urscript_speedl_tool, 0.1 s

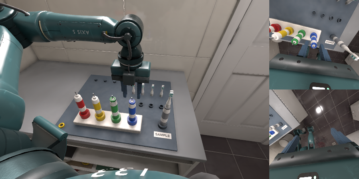R 413 144 107, 0 100 0, 88 0 -48, 110. L -9 301 309, 1 100 1, 99 -1 -15, 37. Base. Head 29 42. Camera 485, 0 67 74, 100 0 0

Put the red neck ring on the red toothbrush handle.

speedl(in_tool([0.000, 0.000, 0.000, 0.00, 0.00, 0.00]), a=5) # right
rq_move(0) # right
speedl(in_tool([0.199, -0.025, 0.032, 0.00, 0.00, 0.00]), a=5) # left
rq_move(169) # left
set_base([0.000, 0.000, 0.00])
set_head([0.00, 0.00])
